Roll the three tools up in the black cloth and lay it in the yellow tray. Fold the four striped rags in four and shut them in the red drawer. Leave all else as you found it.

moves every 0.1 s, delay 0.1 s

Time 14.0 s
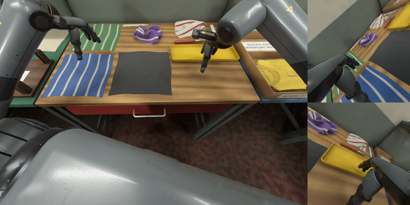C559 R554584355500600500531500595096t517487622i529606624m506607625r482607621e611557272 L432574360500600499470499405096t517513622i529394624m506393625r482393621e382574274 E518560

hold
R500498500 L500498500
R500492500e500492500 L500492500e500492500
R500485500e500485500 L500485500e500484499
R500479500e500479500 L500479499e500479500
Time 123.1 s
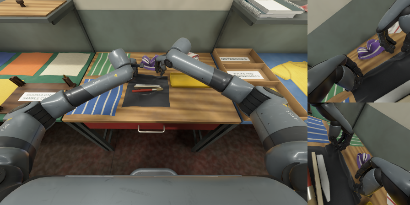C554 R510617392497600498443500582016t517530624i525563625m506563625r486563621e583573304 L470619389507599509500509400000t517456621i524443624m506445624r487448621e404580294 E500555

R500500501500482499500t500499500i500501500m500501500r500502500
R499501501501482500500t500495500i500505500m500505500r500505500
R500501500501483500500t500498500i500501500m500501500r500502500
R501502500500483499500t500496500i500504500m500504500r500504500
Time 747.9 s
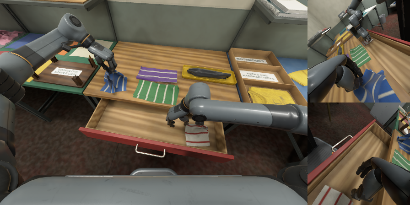C554 R531634315534594494408535516044t517517623i526577624m506577625r487540567e616562277 L440601376500600500402500517000t517457621i524442624m506446623r486458556e399552300 E500555

hold
hold
hold
R499495501500500501500t500499500i500501500m500501500
R497489503501500503500t500498500i500502500m500502500
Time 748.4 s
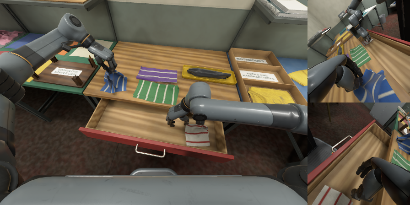C554 R531633315534594494407534516044t517517623i526577624m506577625r487540567e616562277 L440601376500600500402500517000t517457621i524442624m506446623r486458556e399552300 E500555

R495481506501500505500t500498500
R493476511501500507500t500497500i500502500m500502500
R490476517501500508500
R487479522501500509500t500498500i500502500m500502500
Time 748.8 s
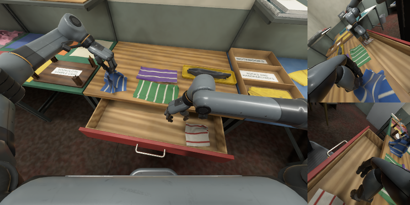C554 R528625319525597496405526517049t517514623i527579624m506580625r487540567e617559277 L440601376500600500402500517000t517457621i524442624m506446623r486458556e399552300 E500555

R484484527501501509500
R482488532502501508500t500499500
R481491535502501507500t500499500i500501500
R480493536501502506500t500499500m500501500
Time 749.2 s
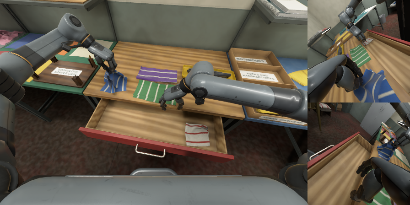C554 R521618331513599497403513518052t517513623i527581624m506581625r487540567e614560282 L440601376500600500402500517000t517457621i524442624m506446623r486458556e399552300 E500555

R480495535501502506500e483507520
R481496534502501506500
R483498531502501505500
R485500529501502504500
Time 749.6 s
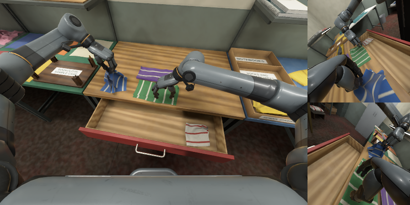C554 R512616347504600499402504520053t516512623i527581624m506582625r487540567e606563291 L440600376500600500402500517000t517457621i524442624m506446623r486458556e399552300 E500555

R486504527501501503500
R487507525501501503500
R488509522
R490510519502501502500
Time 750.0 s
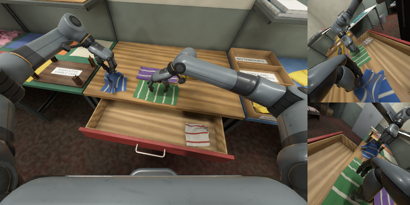C554 R506618359500600499402500522053t516512623i527581624m506582625r487540567e598567297 L440600376500600500402500517000t517457621i524442624m506446623r486458556e399552300 E500555

R493510514
R496508509
R498504504
hold
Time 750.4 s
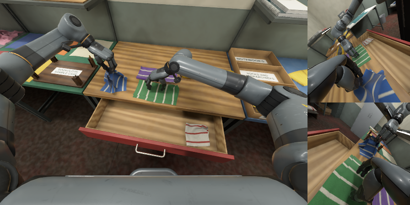C554 R503622364498600500403498522053t516512623i527581624m506582625r487540567e593569300 L440600376500600500402500517000t517457621i524442624m506446623r486458556e399552300 E500555

hold
hold
hold
R500502500
R501505500
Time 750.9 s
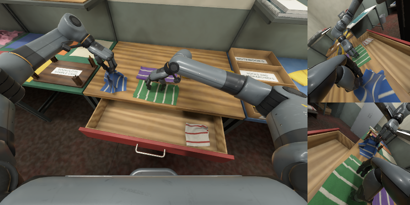C554 R503622364498600501403498522053t516512623i527581624m506582625r487540567e593569300 L440600376500600500402500517000t517457621i524442624m506446623r486458556e399552300 E500555

R501506500
R501506500
R501506500
R501506500
